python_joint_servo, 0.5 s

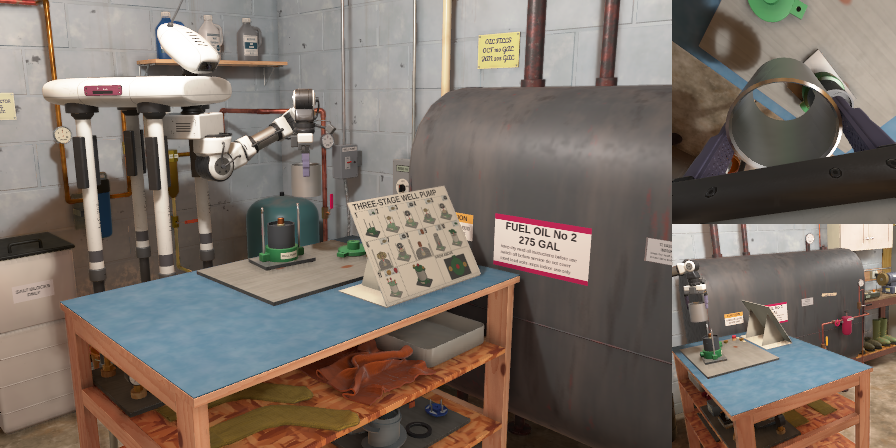R joints -53 110 65 120 59 100 89, 589 -80 289, 0 0 -100, 29 -96 0, 95. Torso joints 673. Base. Camera 1122 -1962 542, -22 95 -21, 97 22 -1
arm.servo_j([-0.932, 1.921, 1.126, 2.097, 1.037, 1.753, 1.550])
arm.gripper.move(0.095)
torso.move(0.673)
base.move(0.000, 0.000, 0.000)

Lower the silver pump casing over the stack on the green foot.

arm.servo_j([-0.696, 2.000, 1.083, 2.085, 0.949, 1.742, 1.283])
arm.gripper.move(0.088)
